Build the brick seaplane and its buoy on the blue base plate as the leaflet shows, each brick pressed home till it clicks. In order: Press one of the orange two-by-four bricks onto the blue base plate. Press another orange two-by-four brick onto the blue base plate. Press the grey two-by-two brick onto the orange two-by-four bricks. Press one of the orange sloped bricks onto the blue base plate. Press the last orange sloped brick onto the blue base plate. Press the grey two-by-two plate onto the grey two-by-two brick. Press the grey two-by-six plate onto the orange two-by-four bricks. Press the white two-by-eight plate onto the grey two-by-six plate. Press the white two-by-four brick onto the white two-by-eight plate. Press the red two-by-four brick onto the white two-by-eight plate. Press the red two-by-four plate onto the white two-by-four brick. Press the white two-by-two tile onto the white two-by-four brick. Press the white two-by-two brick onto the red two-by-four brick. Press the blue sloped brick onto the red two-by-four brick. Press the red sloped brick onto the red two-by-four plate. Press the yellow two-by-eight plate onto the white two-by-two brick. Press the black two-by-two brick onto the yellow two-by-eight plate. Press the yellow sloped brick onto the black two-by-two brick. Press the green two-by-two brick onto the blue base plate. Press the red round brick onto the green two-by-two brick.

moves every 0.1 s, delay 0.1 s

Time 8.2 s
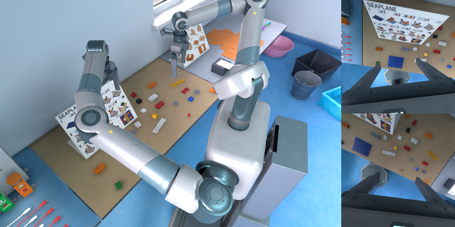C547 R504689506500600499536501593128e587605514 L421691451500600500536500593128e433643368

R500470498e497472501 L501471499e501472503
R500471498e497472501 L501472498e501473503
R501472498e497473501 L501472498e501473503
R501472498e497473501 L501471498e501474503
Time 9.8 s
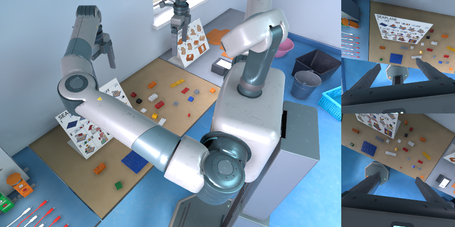C547 R504657506500600499536500593128e587570515 L421659451500600500536500593128e432608368

R501497498
hold
hold
hold
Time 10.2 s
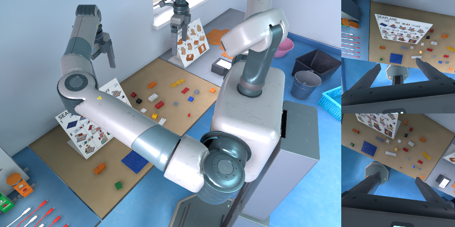C547 R504656506500600499536501593128e587570515 L421658451500600500536500593128e432608368

hold
B501498498
B503492494
B506484488
B508476482
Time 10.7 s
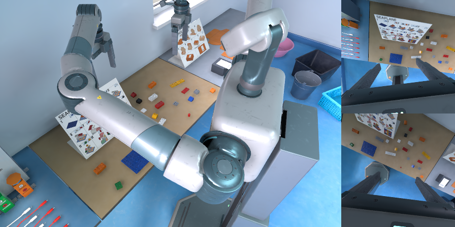C547 R505656507500600500536500593128e588570516 L422658452500600500536500593128e432608370

L502500504 B510470477
B512463472
B514457468
B516452464
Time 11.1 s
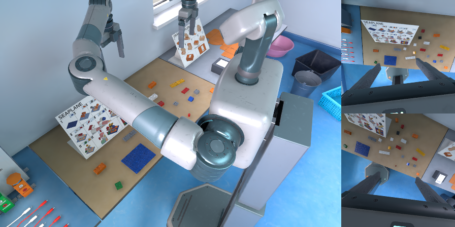C547 R516656525500600500543500590128e599570528 L429658476500600500543500590128e434608393

B517448461
B518445458
B518442456
B519440454
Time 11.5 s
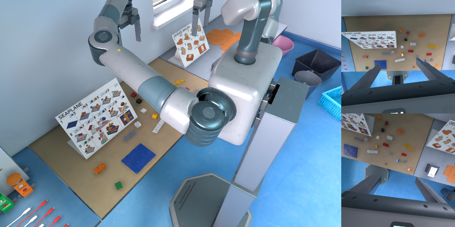C547 R536656553500600499553500585128e620570546 L445658515500600500553500585128e440608432

B519439454
B519440454
B519441455
B518443456
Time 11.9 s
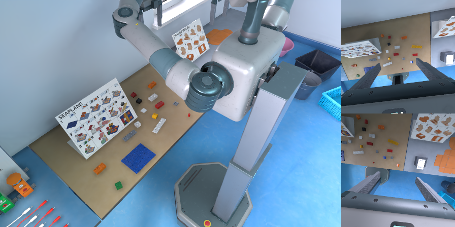C547 R566656583500600499564501576128e647570564 L469658558500600500565500576128e452608476

B517446459
B516450462
B515455465
B513461470
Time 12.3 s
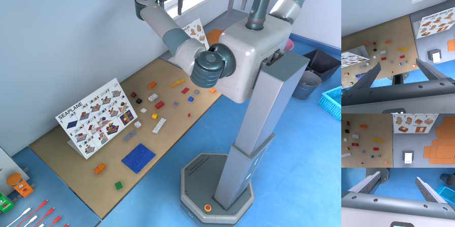C547 R595656605500600499574501568128e674570576 L497658593500600500574500568128e469608514

B511467475
B509473480
B507481485
B504488490
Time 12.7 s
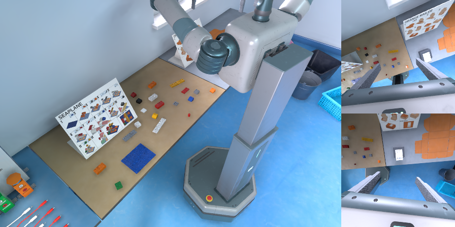C547 R615656618500600499579501562128e691569582 L516658614500600500579501561128e482608536

hold
hold
hold
hold
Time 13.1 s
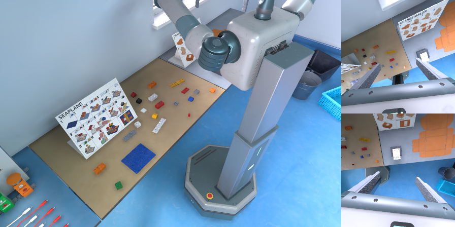C547 R620656620500600499580501560128e695569583 L520658618500600500580500560128e485608541

hold
hold
hold
hold
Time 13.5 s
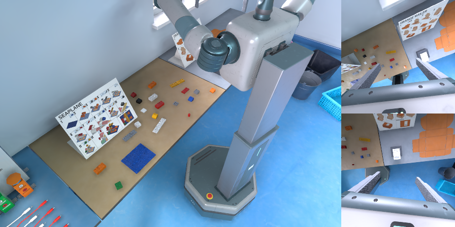C547 R620656620500600499580501560128e695570584 L520658618500600500580500560128e485608541

hold
R499498497 L490512492501492500460
L481527489501483500460
L470547484500474500460
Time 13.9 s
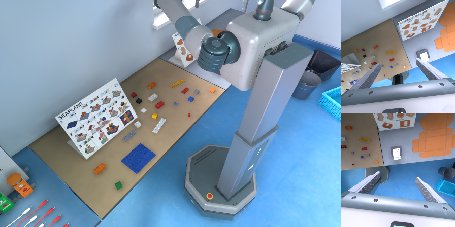C547 R620656620500600500580500560128e695570583 L520659617500600500579500561126e484608541

L463560481500469499460
L460568479500467499461
L460572478500466500500
L461573478500466500500
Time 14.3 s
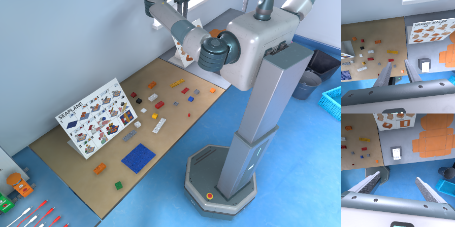C547 R620656620500600499580501560128e695570584 L509676612500600500556500583047e472618535

L461574479500466500500
L462574479500466500500
L461574479500466500500
L461574479500466500500
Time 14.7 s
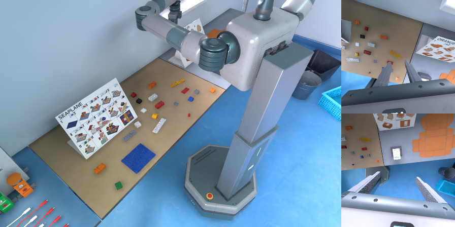C547 R620656620500600499580501560128e695570583 L497700606500600500521500598047e462632528

L461574479500467500500
L462574479501467500500
R500499498 L462575479501467500500
L462575480501468500500
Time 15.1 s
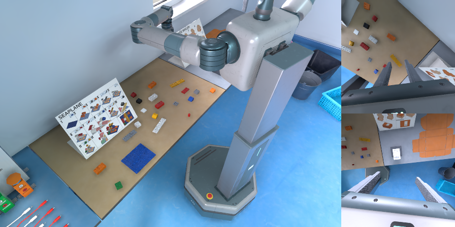C547 R620656620500600499580501560128e695570584 L484725600500600500483500599047e456646520

L462575480500468500500
L463575480500468501500
L464575480500468501500
L464575481501469501500
